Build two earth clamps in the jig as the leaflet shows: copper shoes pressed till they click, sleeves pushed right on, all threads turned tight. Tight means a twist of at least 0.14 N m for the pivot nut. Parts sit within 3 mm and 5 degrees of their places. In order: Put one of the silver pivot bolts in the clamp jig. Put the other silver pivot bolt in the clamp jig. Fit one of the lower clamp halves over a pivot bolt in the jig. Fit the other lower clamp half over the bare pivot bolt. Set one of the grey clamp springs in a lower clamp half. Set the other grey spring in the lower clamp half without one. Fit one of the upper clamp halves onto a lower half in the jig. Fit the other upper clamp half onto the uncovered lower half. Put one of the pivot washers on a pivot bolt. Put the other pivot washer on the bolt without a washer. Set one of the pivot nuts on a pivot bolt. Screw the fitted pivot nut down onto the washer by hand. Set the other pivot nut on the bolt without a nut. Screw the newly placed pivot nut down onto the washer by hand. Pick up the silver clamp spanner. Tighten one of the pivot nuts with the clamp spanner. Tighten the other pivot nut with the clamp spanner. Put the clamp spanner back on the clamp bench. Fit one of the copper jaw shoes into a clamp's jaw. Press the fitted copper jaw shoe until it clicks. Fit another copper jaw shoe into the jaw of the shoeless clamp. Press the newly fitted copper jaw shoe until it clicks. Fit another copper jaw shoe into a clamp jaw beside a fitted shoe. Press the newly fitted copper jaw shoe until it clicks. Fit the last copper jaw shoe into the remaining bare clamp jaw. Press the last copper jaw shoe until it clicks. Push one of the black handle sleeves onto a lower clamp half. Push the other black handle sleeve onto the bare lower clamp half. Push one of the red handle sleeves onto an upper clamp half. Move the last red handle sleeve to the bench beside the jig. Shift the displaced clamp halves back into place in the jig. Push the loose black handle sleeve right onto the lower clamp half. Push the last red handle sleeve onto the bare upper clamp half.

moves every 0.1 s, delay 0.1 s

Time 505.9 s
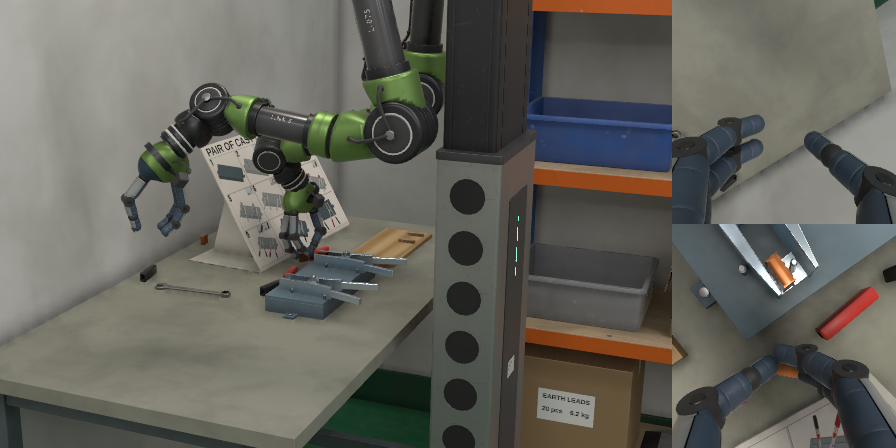C516 R482677805506598481420494441004t500487644i512499643m488517647e543590788 L415635705475597505413480455034t500526646i512475647m488475647e524586676

hold
hold
hold
R500490489500504503500
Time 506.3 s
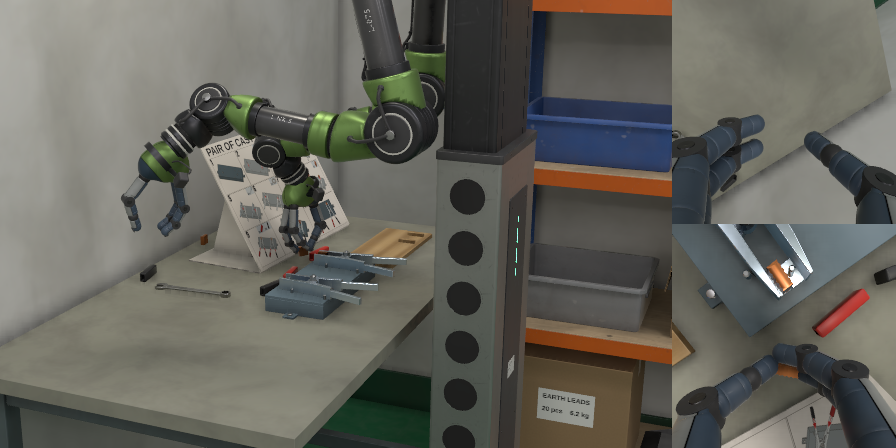C516 R482676805506598481420494441004t500487644i512499643m488517647e544590788 L415635705475597505413480455034t500526646i512475647m488475647e524586676

R499480477499508507500
R498472457498514512500
R496471441497520515500
R495479429497526513500
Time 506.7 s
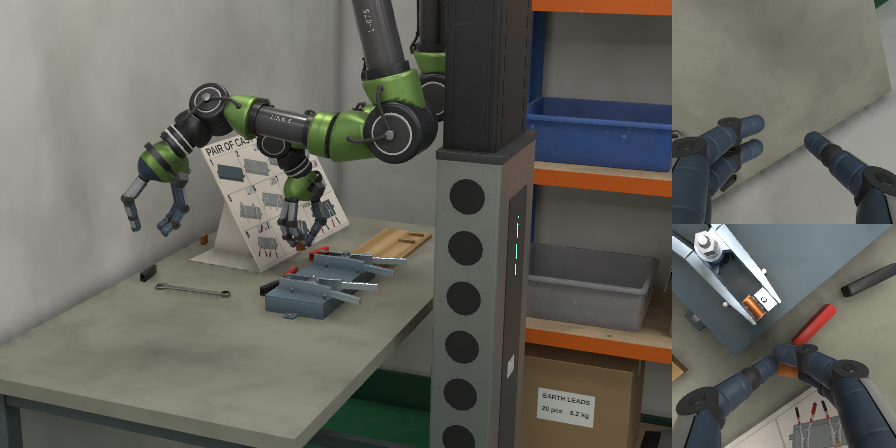C516 R481669793492598481414484452004t500487644i512499643m488517647e553590787 L415635705475597505413480455034t500526646i512475647m488475647e524586676

R494488423496529508500
R492494421495530502500t500507498
R491496421495529497500
R491498426496527494500
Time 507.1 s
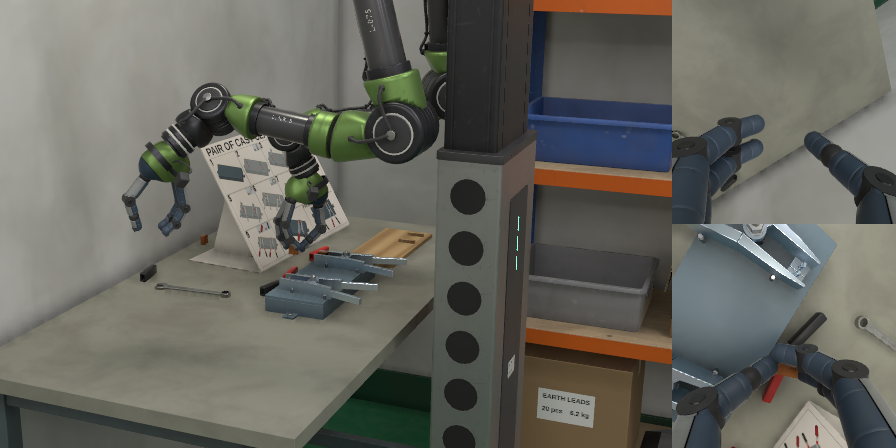C516 R477665767480596482404477484004t500487644i512499643m488517647e554590789 L415634705475597505413480454034t500526646i512475647m488475647e524586676

R492502434497523493500
R495508453498516495500
R497513472498510497500t500508497i500499500m500485494
R499512488
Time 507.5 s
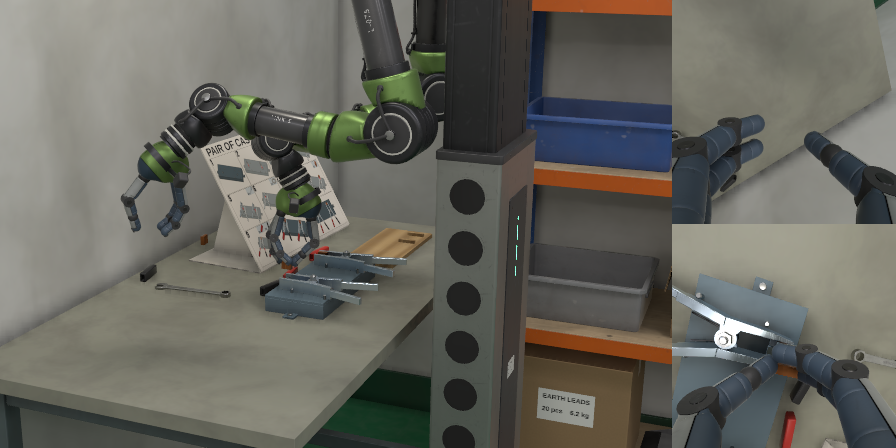C516 R475667749483597485402483506004t500487644i512499643m488516647e546590788 L415635705475597505413480455034t500526646i512475647m488475647e524586676

hold
hold
hold
hold
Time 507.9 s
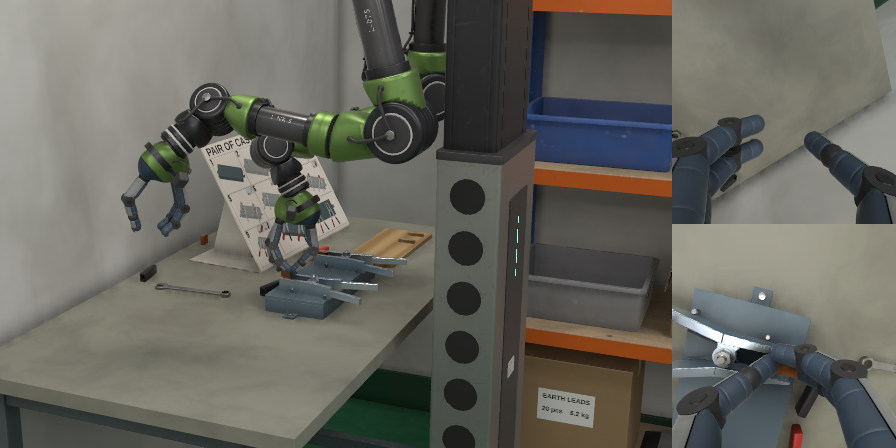C516 R475669748483597484402484508004t500487644i512498643m488516647e545590788 L415634705475597505413480455034t500526646i512475647m488475647e524586676

R501501500500499498500
R500502500501499496500
R500502500
R501502500
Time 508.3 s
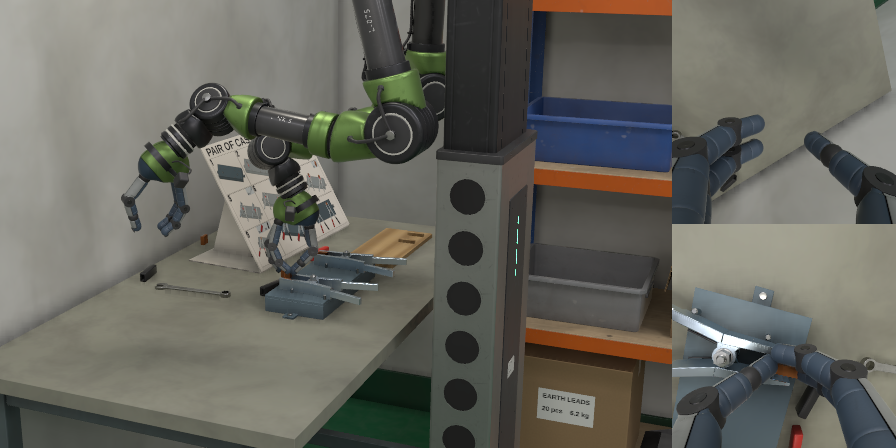C516 R474670748486598484401487507004t500487644i512498643m488516647e543590787 L415635705475597505413480454034t500526646i512475647m488475647e524586676

R501502500
R501502500
R501503500
hold
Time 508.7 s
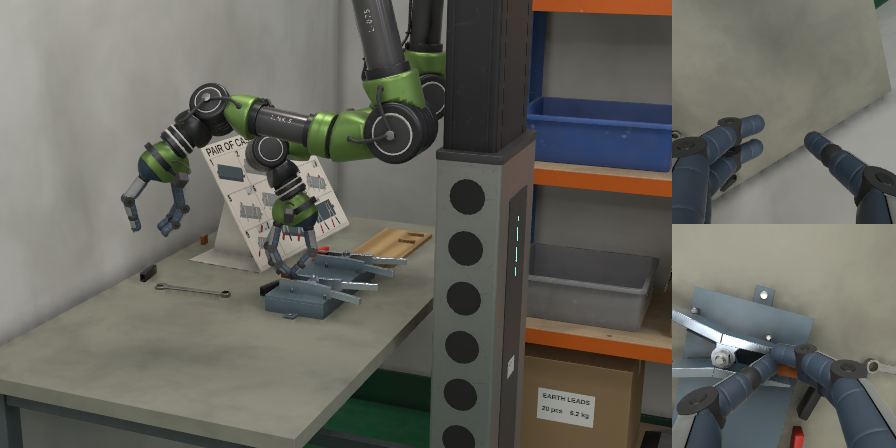C516 R474671748486598484401487507004t500487644i512498643m488516647e543590787 L415635705475597505413480455034t500526646i512475647m488475647e524586676

R501502500
hold
hold
hold
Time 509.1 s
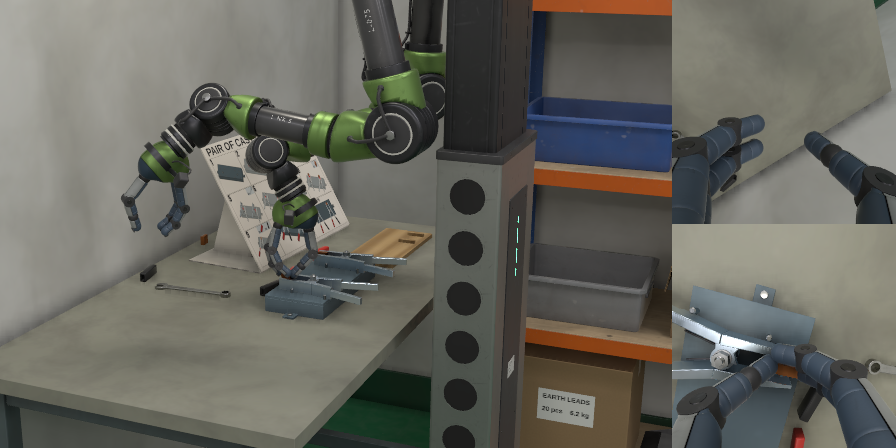C516 R475671748486598484401487507004t500487644i512498643m488516647e542590787 L415635705475597505413480455034t500526646i512475647m488475647e524586676

Rt500504499m500492497
R501500500501500500500t500499500m500499500
Rt500498500i500502500m500501500
Rt500497500i500503500m500502500
Rt500496500i500505500m500503499
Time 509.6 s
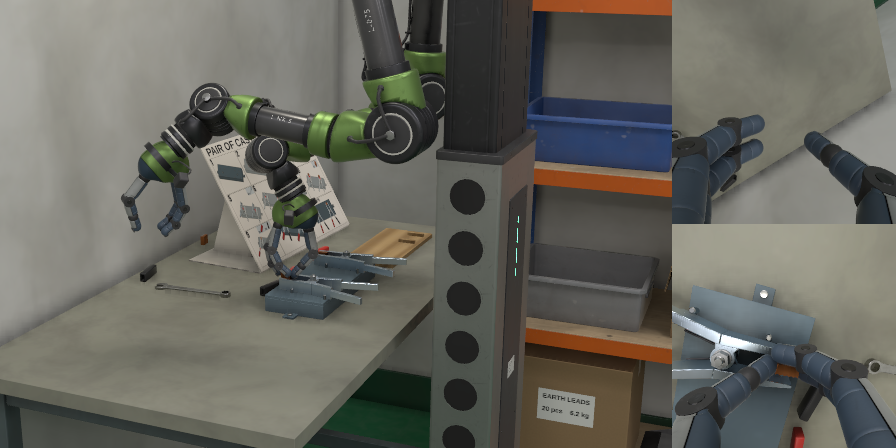C516 R475671748487598485401487507008t500485644i512500643m488519647e542590787 L415635705475597505413480455034t500526646i512475647m488475647e524586676

Rt500491501i500514502m500507500
Rt500488501i500520503m500508500
Rt500493501i500518503m500504500
Ri500512502m500501500
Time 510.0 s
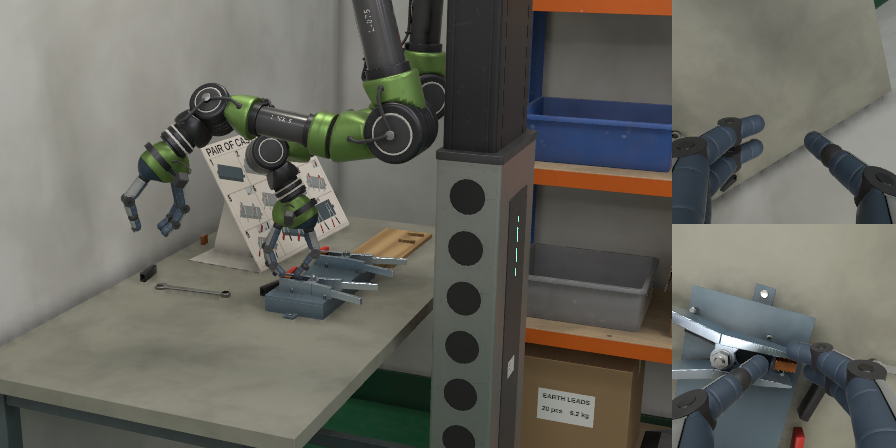C516 R475671748487598485401487507029t500475645i512517645m488525647e542590787 L415635705475597505413480455034t500526646i512475647m488475647e524586676

Ri500507501m500499500
R501496500
R501489500500502500500m500499500
R500486501499510498500
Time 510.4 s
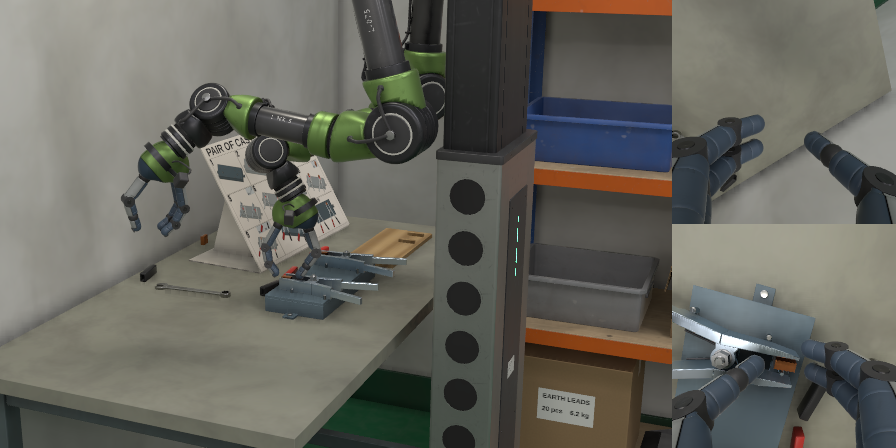C516 R475670748486598485401487507032t500475646i512523646m488525647e543590787 L415635705475597505413480455034t500526646i512475647m488475647e524586676

R500489501499522495500
R500494500498535493500
R500497500498546491500
R500498500498553491500
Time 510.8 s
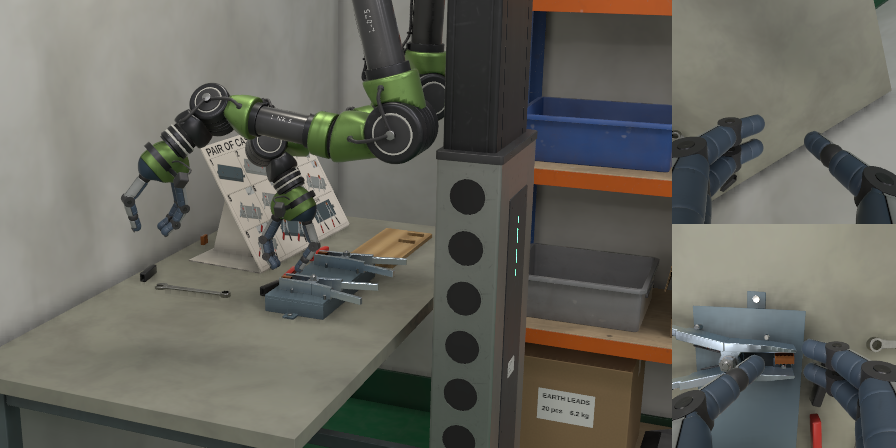C516 R474667748489599488409494541032t500475646i512524646m488524647e544590787 L415635705475597505413480455034t500526646i512475647m488475647e524586676

R500498500499556491500
R500498500499557491500
R501499500500558492500
R500499500500558493500
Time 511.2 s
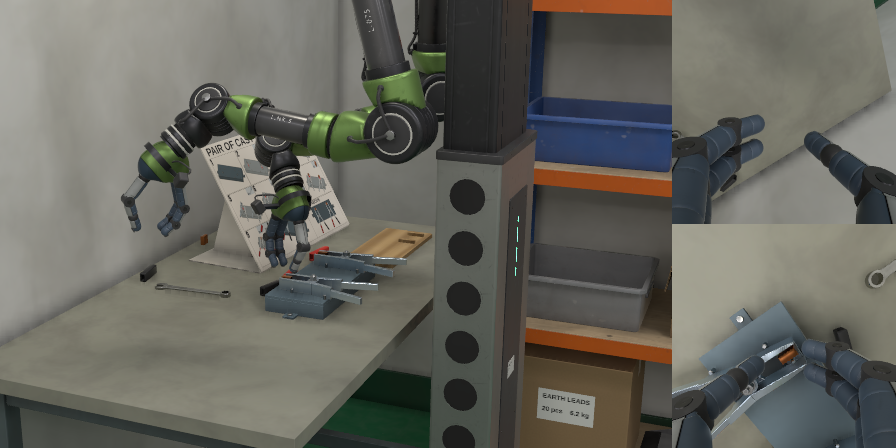C516 R474667748493600494454502589032t500475646i512524646m488524647e550590789 L415635705475597505413480455034t500526646i512475647m488475647e524586676

R501500500501558493500
R500500500501556494500
R500501500501554496500
R500502500501545497500
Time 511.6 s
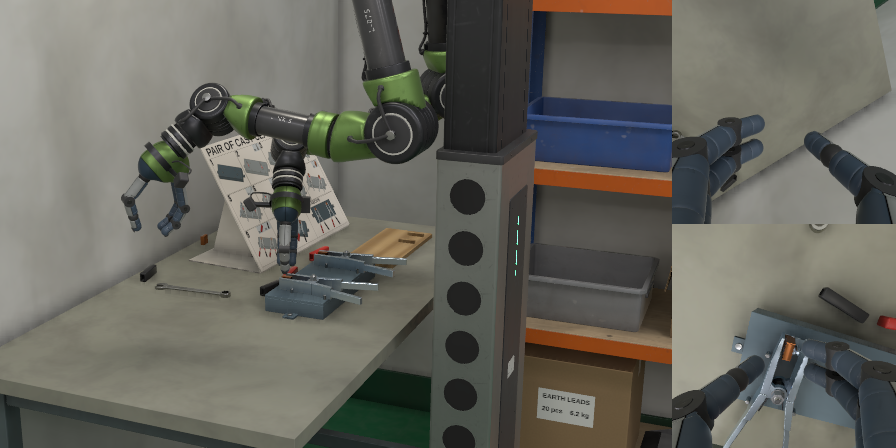C516 R474667749499600499526502596032t500475646i512524646m488524647e557589792 L415634705475597505413480455034t500526646i512475647m488475647e524586676

R500502499501533499500
R500502499501519499500
R500501500501509500500
hold
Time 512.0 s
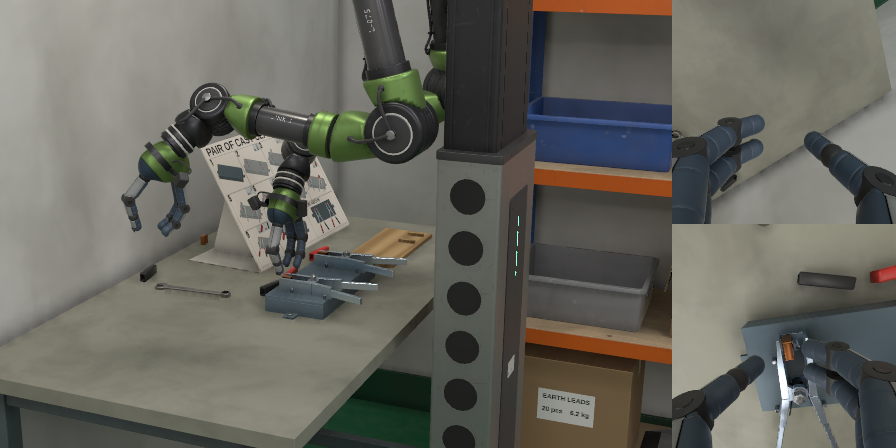C516 R473668749500600500548500588032t500475646i512524646m488524647e560589793 L415634705475597505413480455034t500526646i512475647m488475647e524586676

R501500500
hold
R501500500
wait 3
R501500501
hold
hold
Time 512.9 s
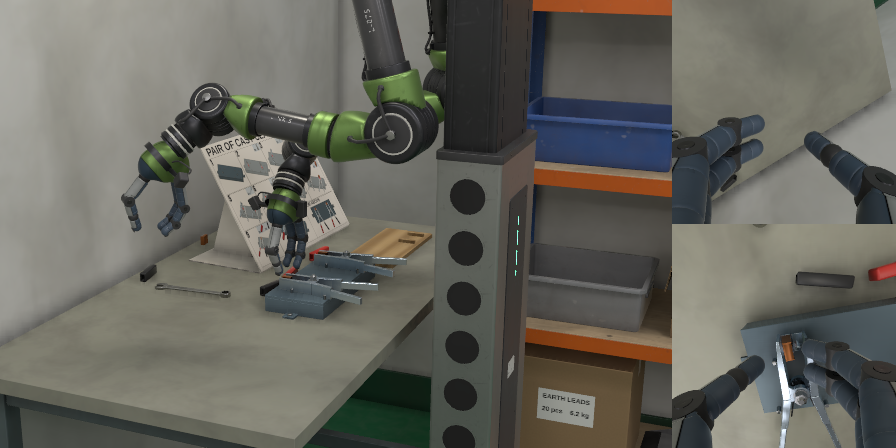C516 R473668749500600500548500588032t500475646i512524646m488524647e560589793 L415634705475597505413480455034t500526646i512475647m488475647e524586676

hold
R500500497500499500500
R499501495500497500500
R498503491500494500500
R496504488500493500500
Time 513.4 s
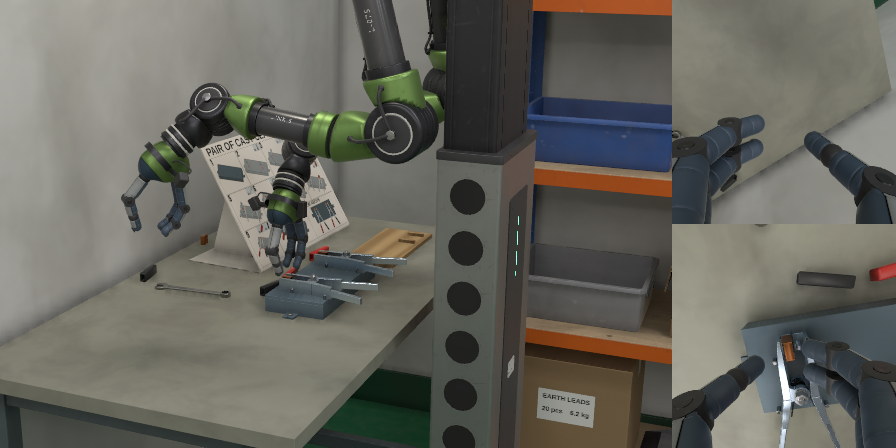C516 R473668748500600500546500589032t500475646i512524646m488524647e559589793 L415634705475597505413480455034t500526646i512475647m488475647e524586676

R496504488500493500500
R497503490500494500500
R499503494
R500504498
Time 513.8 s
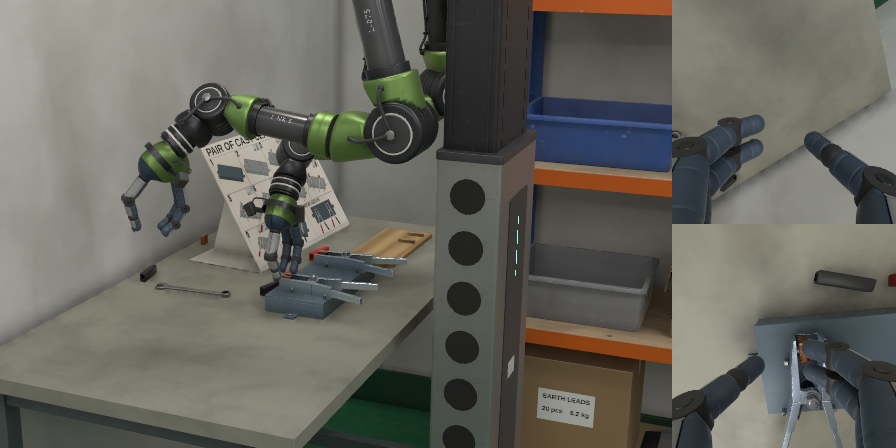C516 R472670744500600500539500592032t500475646i512524646m488524647e555590792 L415635705475597505413480455034t500526646i512475647m488475647e524586676

R501504500
R501504501
R500502500500503500500
R499502500500505500500
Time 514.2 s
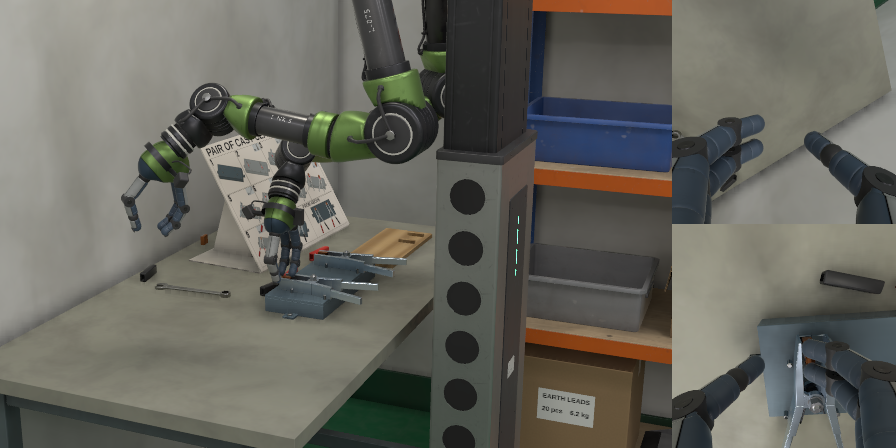C516 R472671744500600500539500592032t500475646i512524646m488524646e555590792 L415634705475597505413480455034t500526646i512475647m488475647e524586676

R499502500500505500500
R500504501
R501506500500501500500
R501508500i500501501
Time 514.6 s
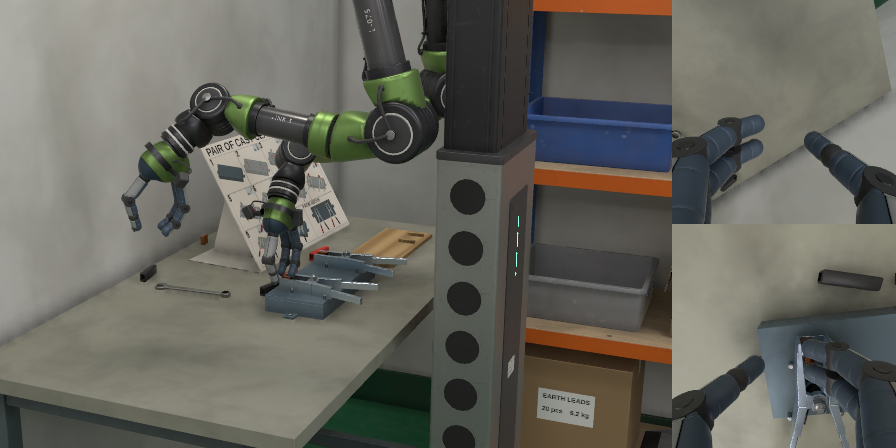C516 R471671744500600501543499590032t500475646i512523646m488524646e555590792 L415634705475597505413480455034t500526646i512475647m488475647e524586676

R501509500
R501511501
R501512501
R501513500
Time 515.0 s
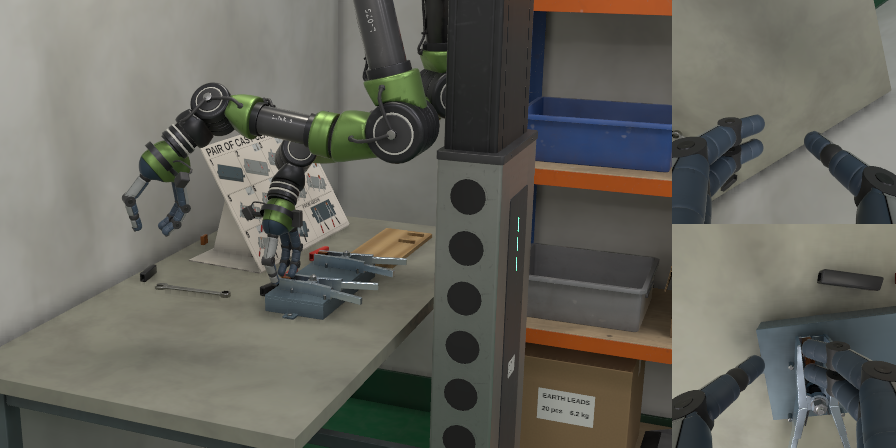C516 R471671744500600501543499590032t500475646i512523646m488524645e554590792 L416634705474597505413480455034t500526646i512475647m488475647e524586676

R501514500499499500500i500502502m500501502
R501514500
Ri500502503
Rm500501503
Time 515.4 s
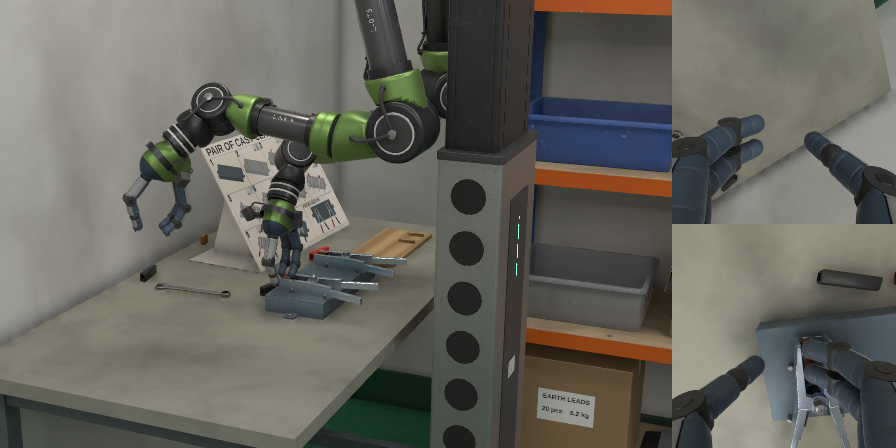C516 R471672744501600502543498590032t500475646i512524645m488524645e553590791 L416634705474597505413480455034t500526646i512475647m488475647e524586676

hold
Ri500502504m500501504
hold
hold
R501512501i500503504
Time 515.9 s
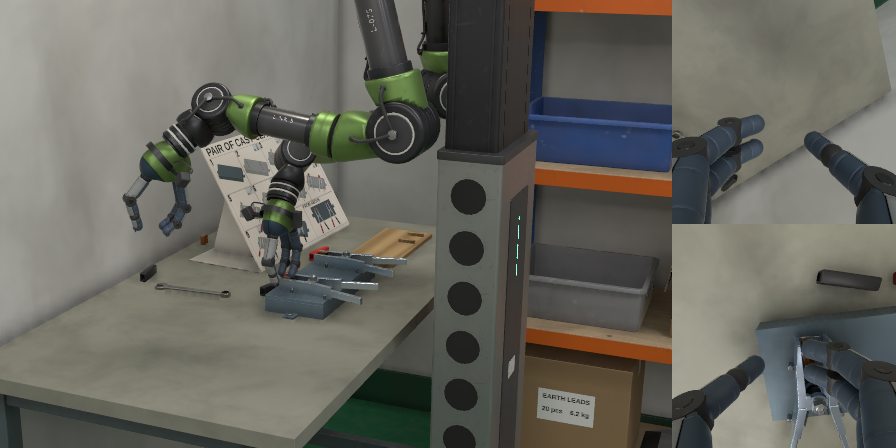C516 R471671744501600503543497590032t500475646i512523646m488524646e553590791 L416634705474597505413480455034t500526646i512475647m488475647e524586676

R501509501
R501504501
R501499501
R502496501498499501500i500504502m500502502
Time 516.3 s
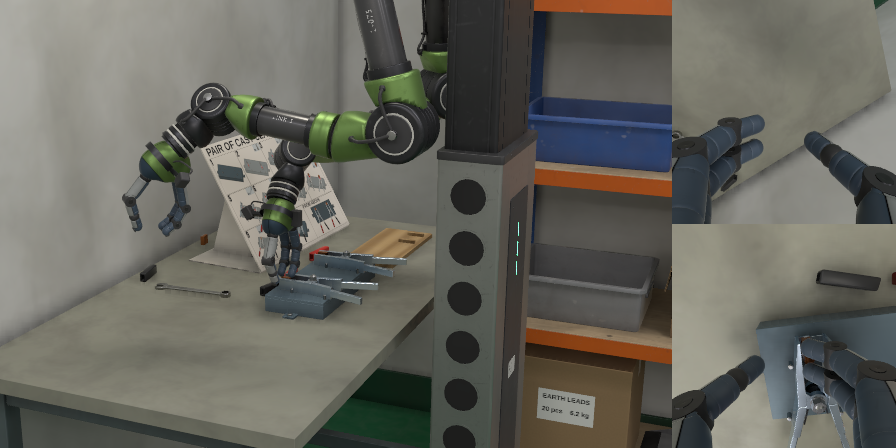C516 R471671744501600502543498590031t500475646i512523648m488523648e554590792 L416634705475597505413480454034t500526646i512475647m488475647e524586676

R502494503
R505492508499502501500i500504500m500500499
R507492512499504500500i500499498m500499498
R507494513499505500500m500499498
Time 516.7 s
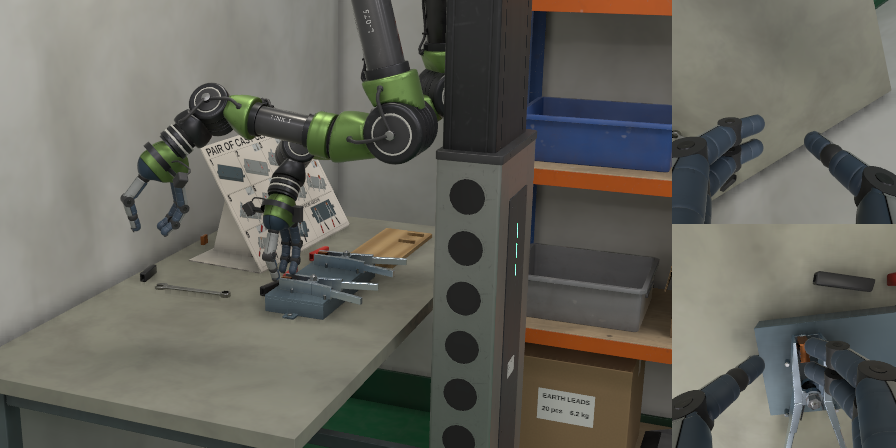C516 R472669746500600501544499590033t500475646i512526649m488524648e557590793 L415634705475597505413480455034t500526646i512475647m488475647e524586676

R506497511500505500500i500498498
R504499507i500499499m500500499
hold
hold
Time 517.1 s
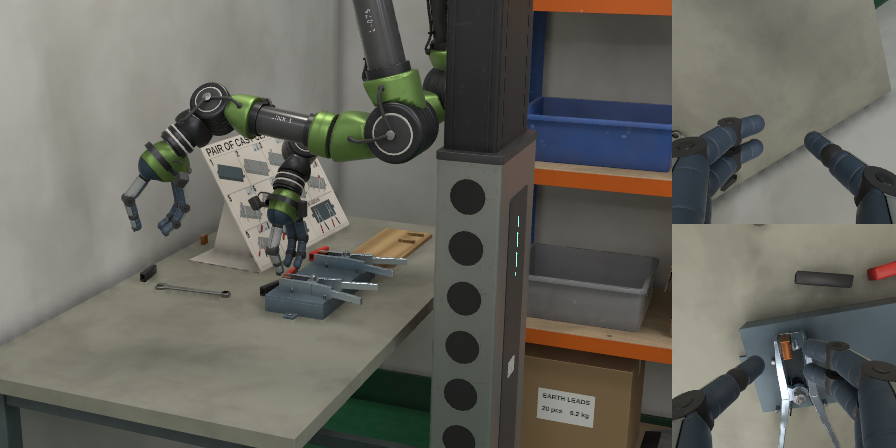C516 R474668749500600501548499588032t500475646i512524647m488524646e560589793 L415634705475597505413480455034t500526646i512475647m488475647e524586676

hold
R497491505502501500500
R493480512505503499500
R485465525510506498500
R478454537515509497500t500504500i500495500m500496500
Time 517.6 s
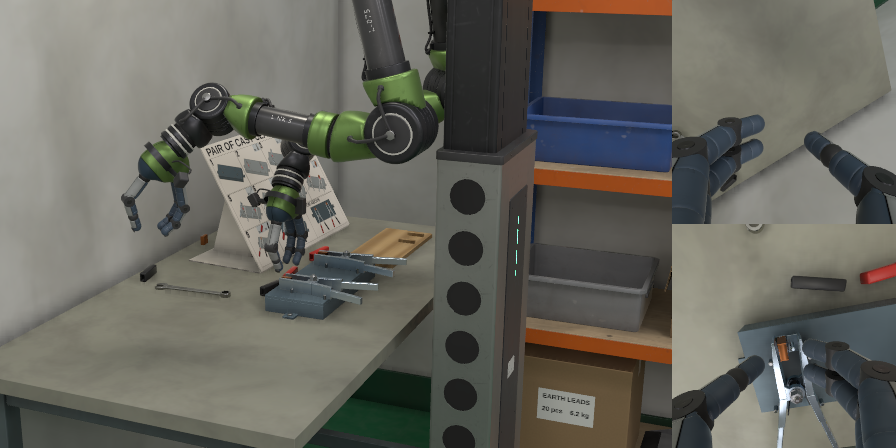C516 R472664752501600504549496587032t500475646i512524647m488524646e560589793 L415634705475597505413480455034t500526646i512475647m488475647e524586676

R473448546519512497500t500505500m500495500
R471446551521513497500t500505500i500495500
R470445552522513497500t500504499i500497499
R470445552523513498500t500501500i500499500
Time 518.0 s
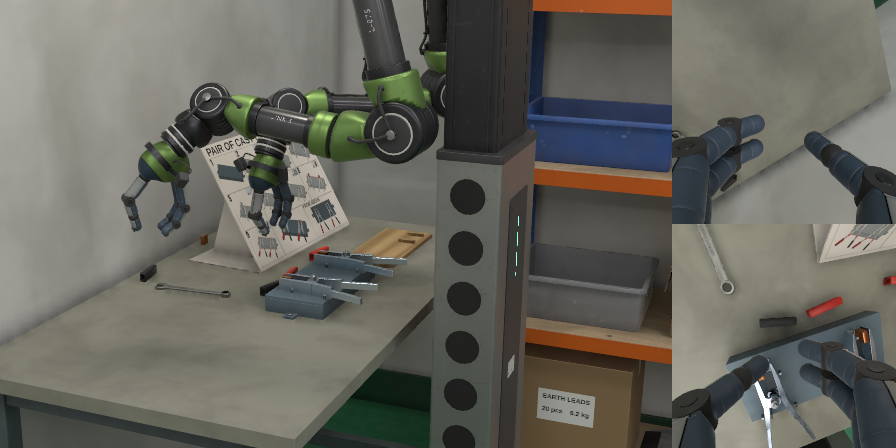C516 R464647767506597524560477577023t500479646i512519647m488519646e553590790 L415634705475597505413480454034t500526646i512475647m488475647e524586676

R470444552524514499500
R471444552524513500500
R471443551524513501500
R471445551525512502500
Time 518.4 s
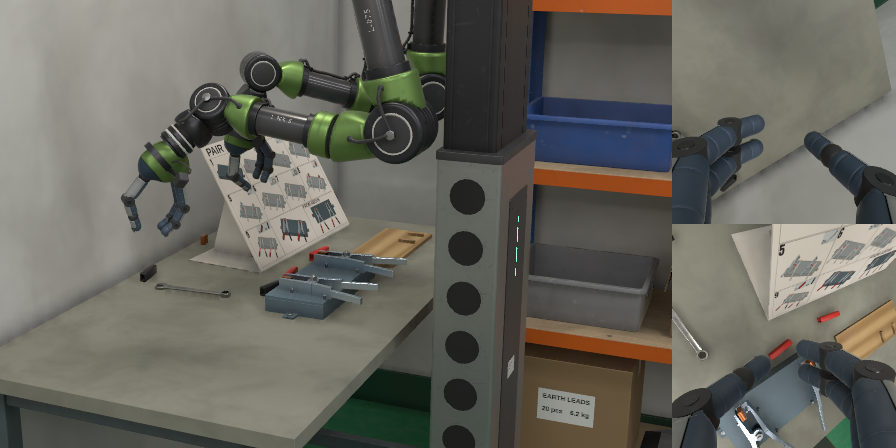C516 R454628786513587547570458558022t500480645i512519647m488519646e540590787 L415634705475597505413480455034t500526646i512475647m488475647e524586676

R470451553526513502500
R468459556527513503500
R466474559529512503500
R464488561530511503500
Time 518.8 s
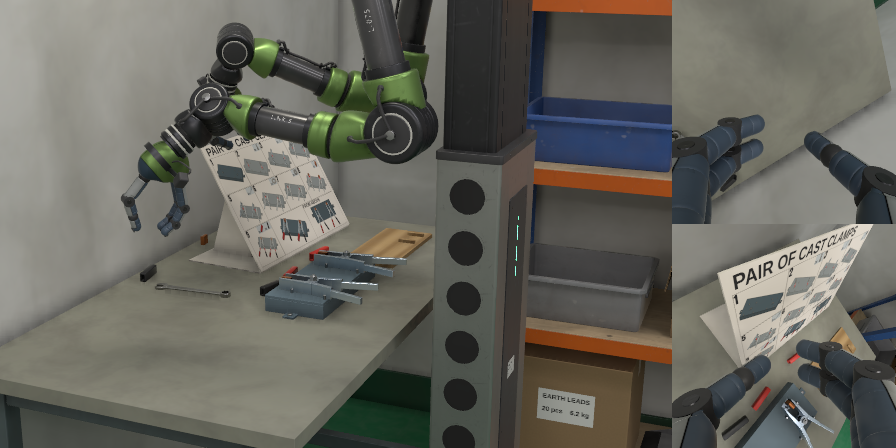C516 R444612805521571568578446532022t500480645i512519647m488519646e526589785 L415635705475597505413480455034t500526646i512475647m488475647e524586676

R463500563530510504500
R462507564530509504500
R462512564529506504500
R463514561528504504500
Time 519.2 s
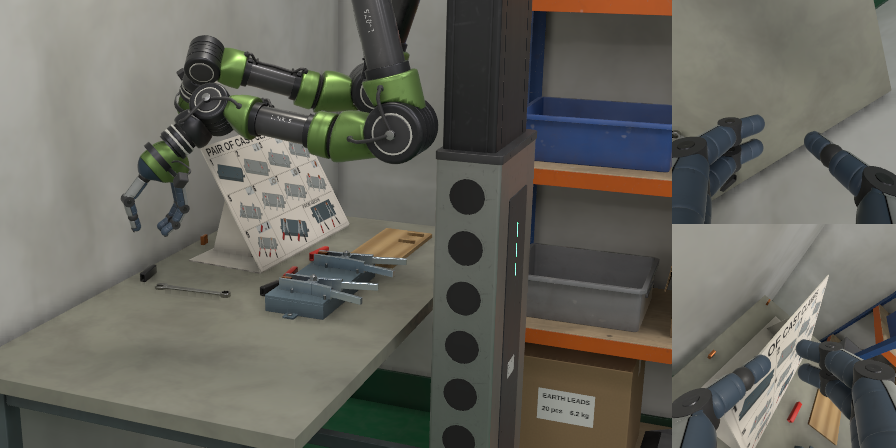C516 R431611827529545585582442502022t500480645i512519647m488519646e514585786 L415635705475597505413480455034t500526646i512475647m488475647e524586676

R470513549523502504500
R479509536517501503500
R488505520
R496502509504499501500
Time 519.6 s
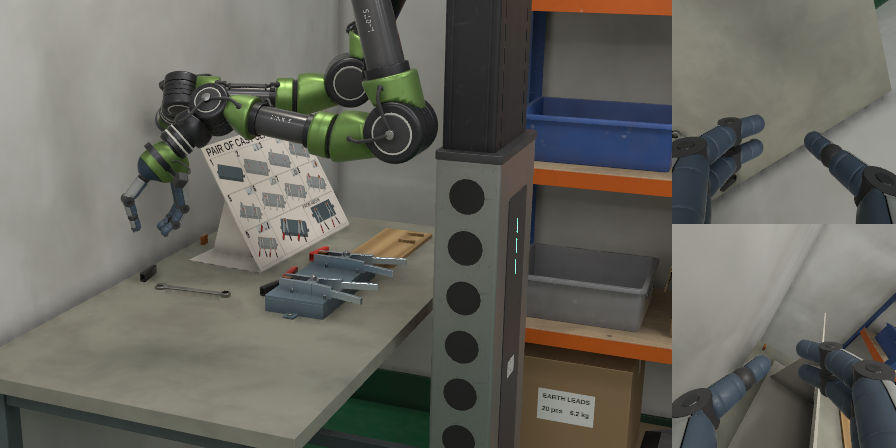C516 R422615843532523592583447484022t500480645i512519647m488519646e504582788 L415635705475597505413480455034t500526646i512475647m488475647e524586676

hold
hold
hold
hold
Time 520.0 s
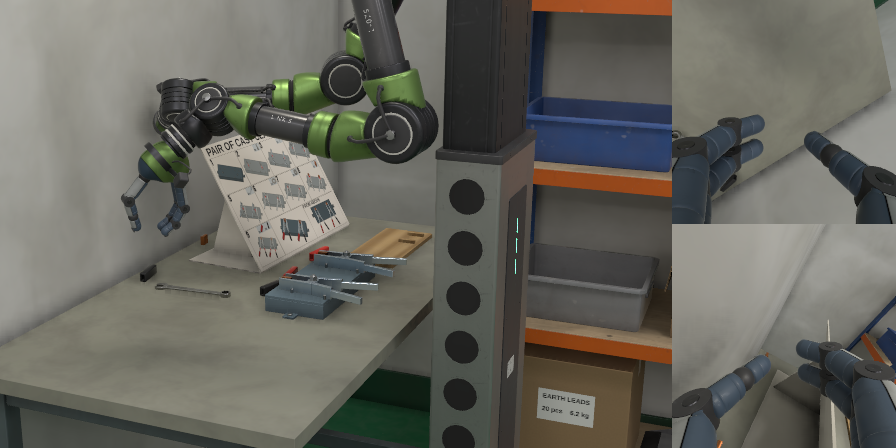C516 R421615845531521593584447484022t500480645i512519647m488519646e504582788 L415634705475597505413480454034t500526646i512475647m488475647e524586676

B500504500
B500514500
B499528499
B499541499
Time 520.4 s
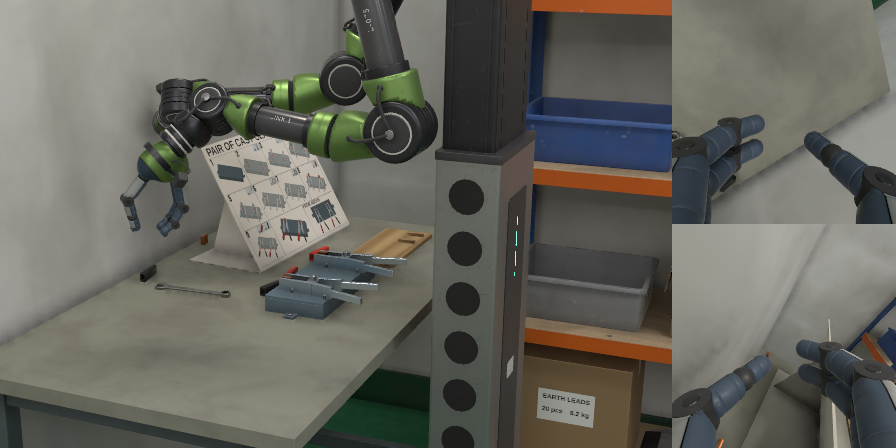C516 R420615843531522593584447485022t500480645i512519647m488519646e502582783 L414634703474597505413479455034t500526646i512475647m488475647e522586671

B499550499
B499552500
B499549500
B499540500
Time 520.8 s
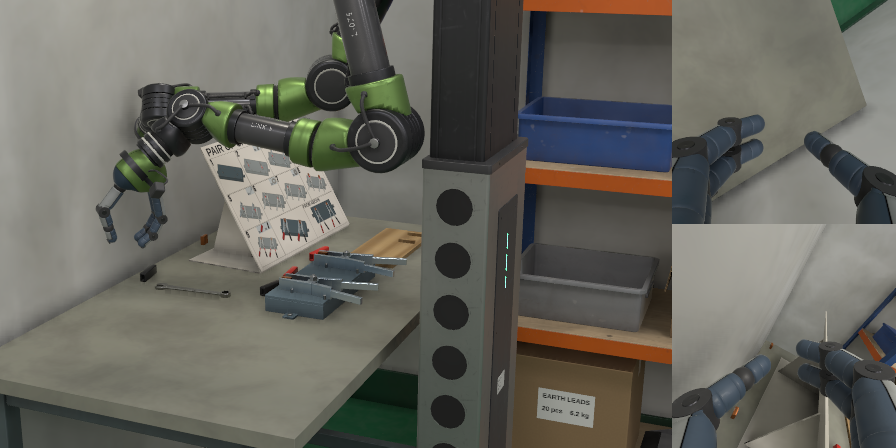C516 R411615821531521593583447484022t500480645i512519647m488519646e494582763 L405635681475597506413480455034t500526646i512475647m488475647e513586651

B499527499
B499511499
hold
hold
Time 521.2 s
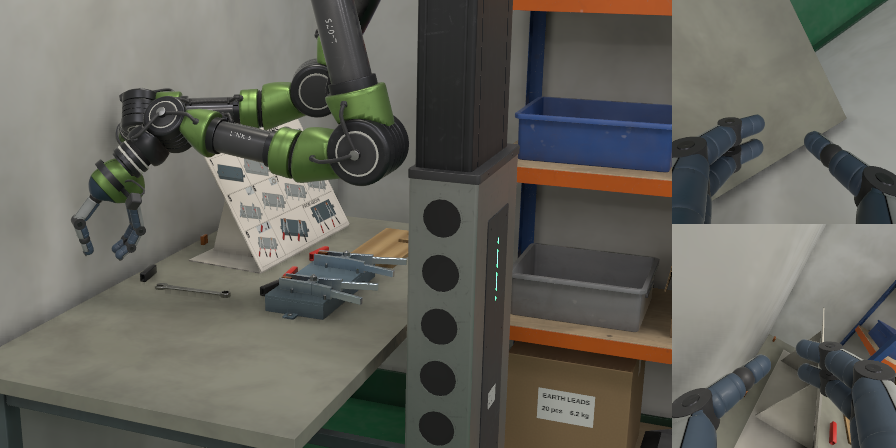C516 R408615813531521593583447484022t500480645i512519647m488519646e492582757 L401635673475597506413480455034t500526646i512475647m488475647e510586644

hold
hold
hold
hold
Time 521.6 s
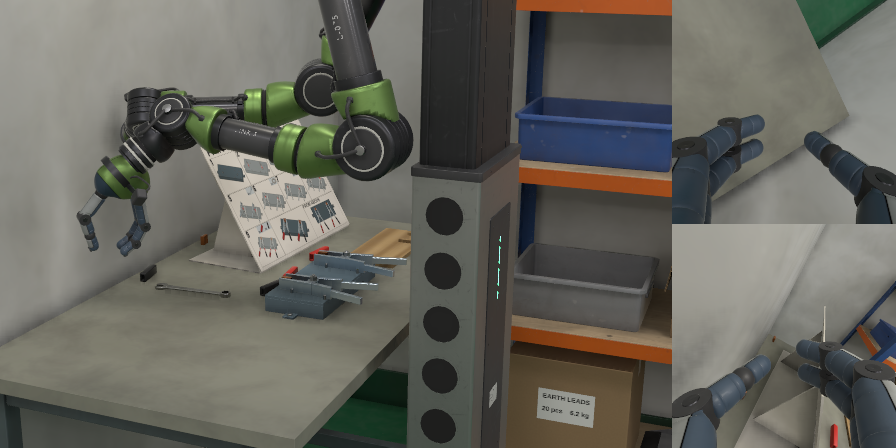C516 R408615814531521593583447484022t500480645i512519647m488519646e491582757 L402634674475597505413480455034t500526646i512475647m488475647e511586645

hold
hold
hold
hold
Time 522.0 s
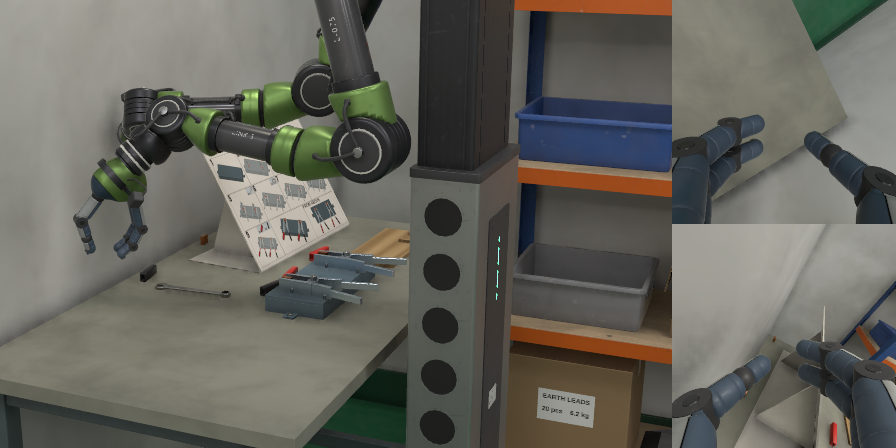C516 R408615813531521593583447484022t500480645i512519647m488519646e491582757 L402635674475597506413480455034t500526646i512475647m488475647e511586645

hold
hold
R501500499 L501501499
R501504500e499505500 L501505500e499506500
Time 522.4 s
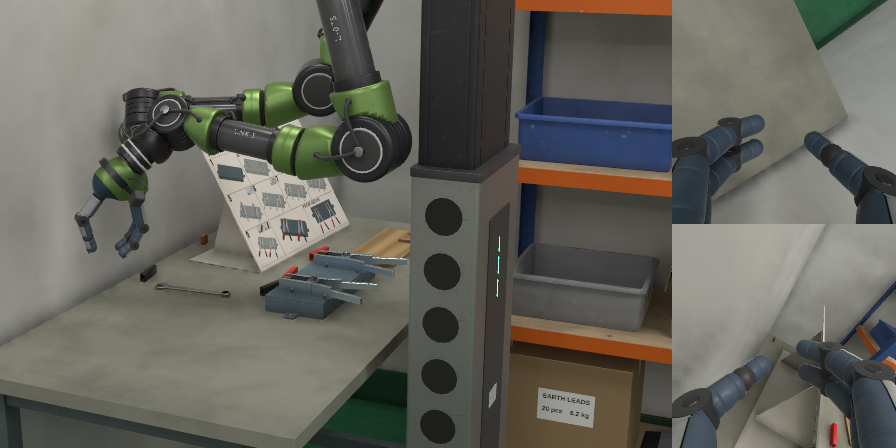C516 R408615814531521593583447484022t500480645i512519647m488519646e491582757 L402635674475597505413480455034t500526646i512475647m488475647e511586645

R501511500e499512500 L501511500e499513500
R501519501e499520500 L501519500e499521500
R501526500e499524500 L501526500e499525500
R501532500e498526500 L501532500e499527500
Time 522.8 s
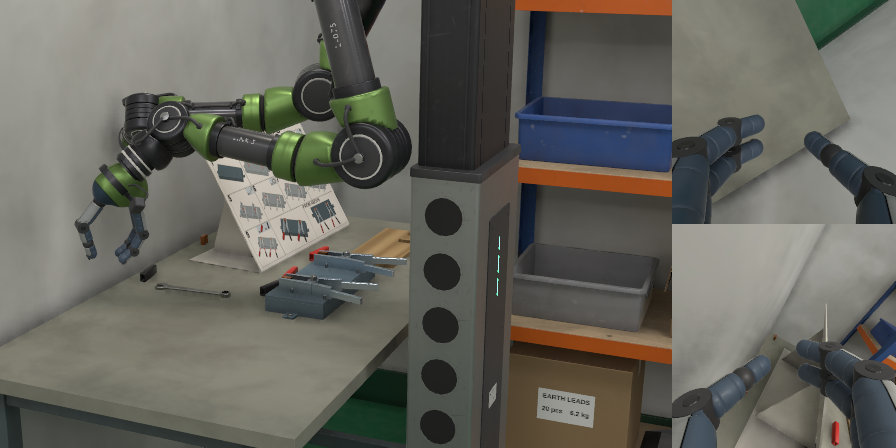C516 R408619814531521593583447484022t500480645i512519647m488519646e491587757 L402639674475597505413480455034t500526646i512475647m488475647e511592645

R501531500e499526500 L501531500e499527500
R501528500e499526500 L501528500e499527500
R502526500e500526500 L502526500e499526500
R502526500e500526500 L502525500e499526500
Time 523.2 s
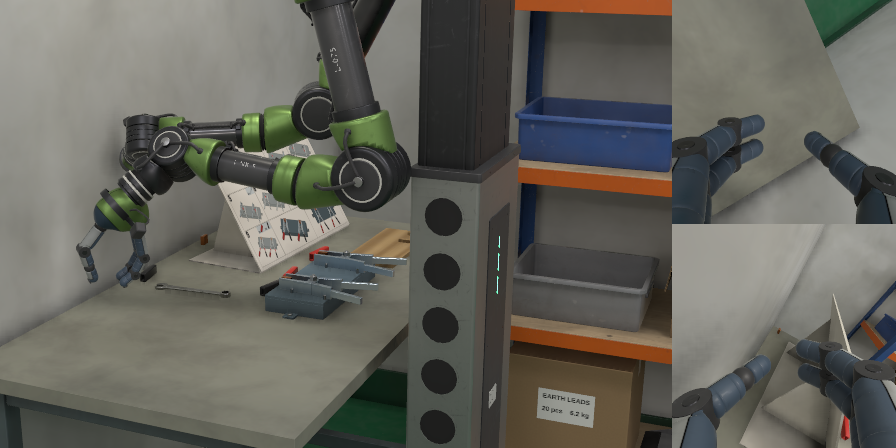C516 R408630814531521593583447484022t500480645i512519647m488519646e491596757 L402650674475597505413480455034t500526646i512475647m488475647e511601645

R502526500e500526500 L502526500e499526500
R501526500e499526500 L501525500e499527500
R501525500e499526500 L501525500e499527500
R501525500e499526500 L501525500e499527500
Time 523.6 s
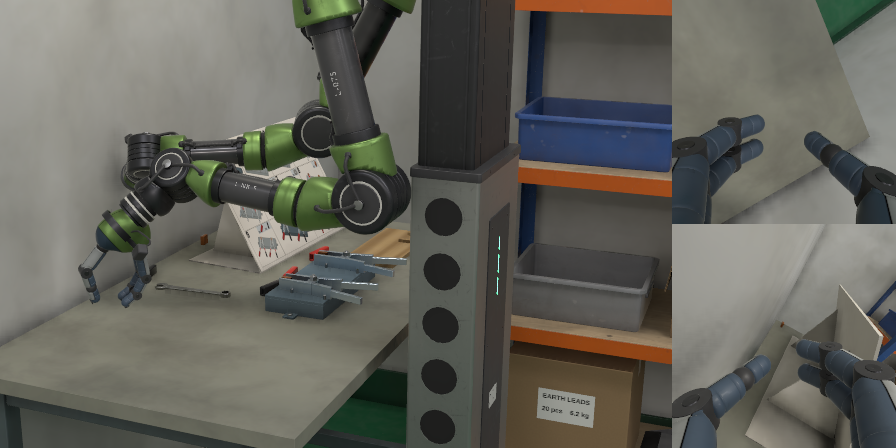C516 R408640814531521593583447484022t500480645i512519647m488519646e491605757 L402660674475597505413480455034t500526646i512475647m488475647e511610645

R501525500e499526500 L501525500e499527500
R501525500e500526500 L501525500e499527500
R501525500e500526500 L501525500e499527500
R501523500e500526500 L501523500e499527500
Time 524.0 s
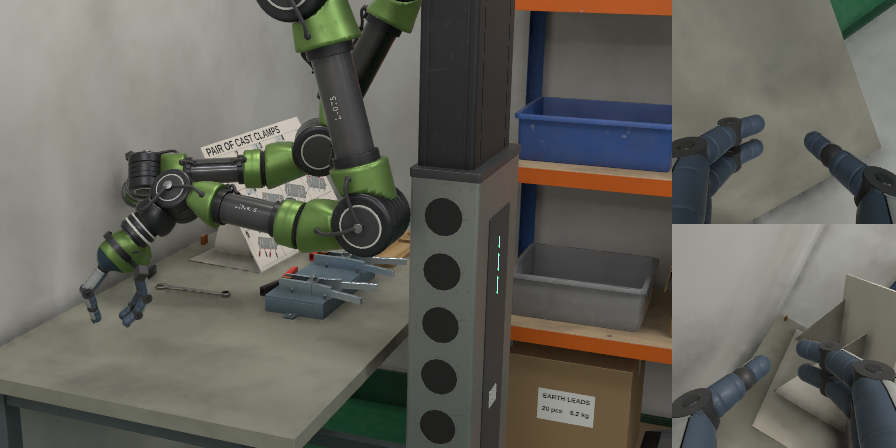C516 R408649814531521593583447484022t500480645i512519647m488519646e491614757 L402669674475597505413480455034t500526646i512475647m488475647e511619645

R501518500e501525500 L501518500e499525500
hold
hold
hold
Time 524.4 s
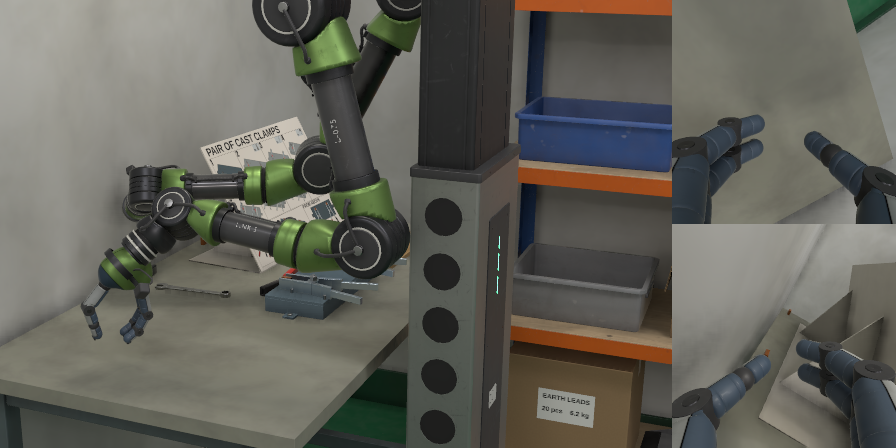C516 R408654814531521593583447484022t500480645i512519647m488519646e491621757 L402673674475597505413480455034t500526646i512475647m488475647e511625645

hold
R501506499
R501512498
R500523498
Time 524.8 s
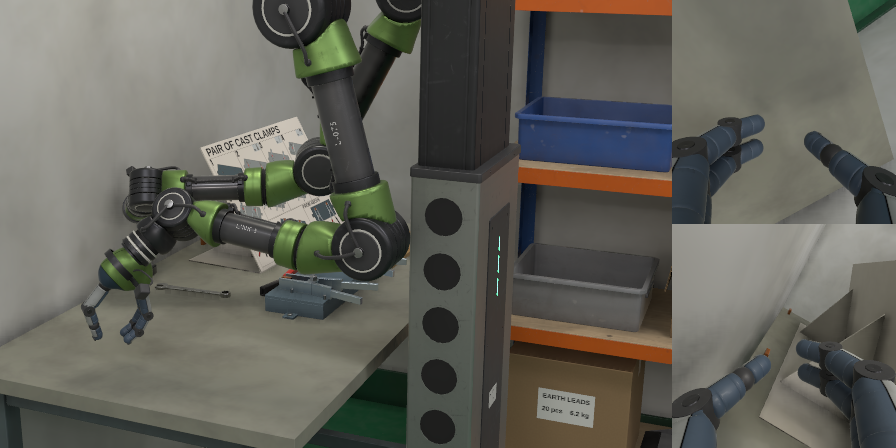C516 R408656813531521593583447484022t500480645i512519647m488519646e491620757 L402673674475597505413480455034t500526646i512475647m488475647e511625645

R500531498
R500530498
R500523499
R501513499500500500500
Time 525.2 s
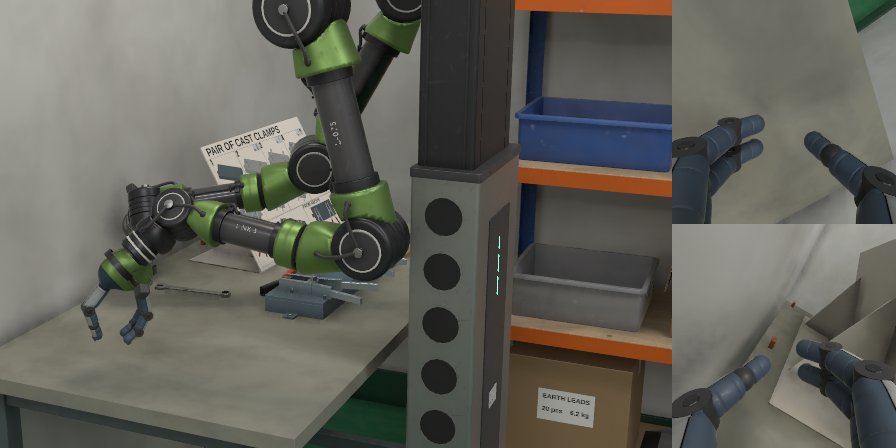C516 R408666813531521593583447484022t500480645i512519647m488519646e488619757 L402673674475597505413480455034t500526646i512475647m488475647e511625645

L501500500
hold
R501500500
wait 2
R502501504
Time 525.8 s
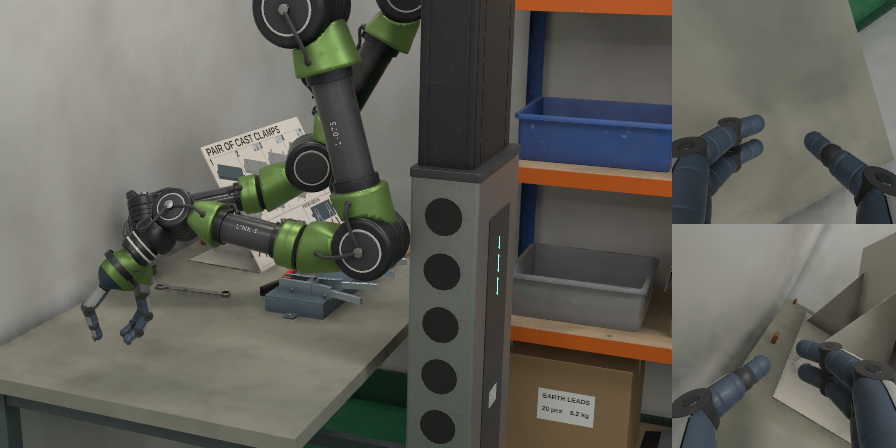C516 R408667813531521593583447484022t500480645i512519647m488519646e487618757 L402674674475597505413480455034t500526646i512475647m488475647e511625645

R503503508499500501500
R506507515498500502500
R507510521496500503500
R509513527495499504500
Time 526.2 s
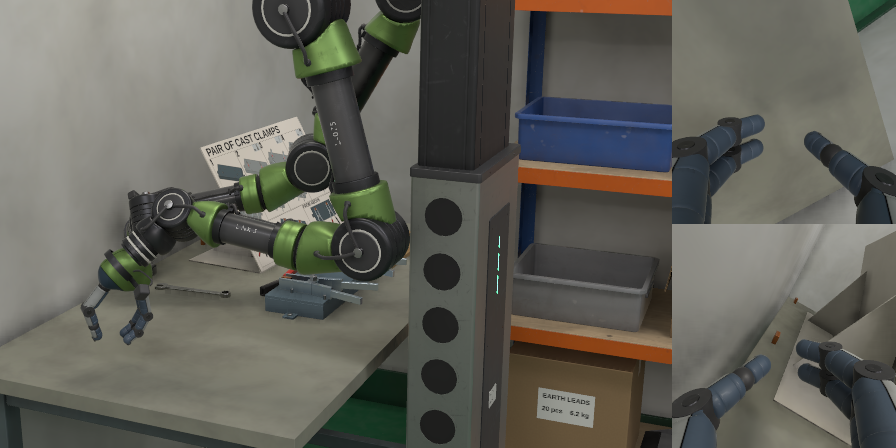C516 R409668816531523592584448484022t500480645i512519647m488519646e489619758 L402674674475597505413480455034t500526646i512475647m488475647e511625645

R510515531494499504500
R511515532494499505500
R511515533494500505500
R511516533495500504500
